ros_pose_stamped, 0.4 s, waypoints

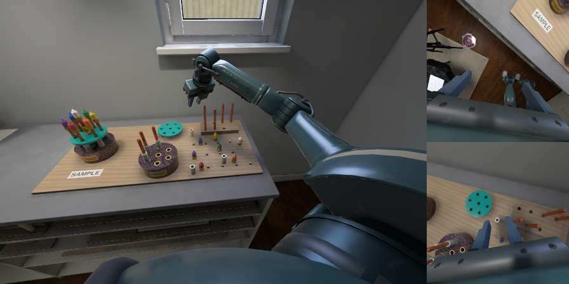R 659 -289 205, 52 5 -85, 8 -100 -1, 32. L 466 368 296, 0 0 -100, 0 -100 0, 110. Base. Head -32 40. Camera 101 -45 490, 65 -40 -65, -52 -85 0
right_pose: {position: {x: 0.6591, y: -0.2895, z: 0.2052}, orientation: {x: -0.961, y: -0.037, z: -0.273, w: 0.015}}
right_gripper: {position: 0.0319}
left_pose: {position: {x: 0.4664, y: 0.3675, z: 0.2964}, orientation: {x: -1.000, y: -0.001, z: 0.000, w: 0.000}}
left_gripper: {position: 0.1100}
base: {forward: 0.0000, left: 0.0000, turn_left: 0.000}
head: {pan: -0.552, tilt: 0.704}

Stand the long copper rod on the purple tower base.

right_pose: {position: {x: 0.6689, y: -0.3428, z: 0.1997}, orientation: {x: -0.962, y: 0.004, z: -0.274, w: 0.001}}
left_pose: {position: {x: 0.4664, y: 0.3676, z: 0.2964}, orientation: {x: -1.000, y: 0.000, z: 0.000, w: 0.000}}
base: {forward: 0.0002, left: 0.0002, turn_left: 0.000}
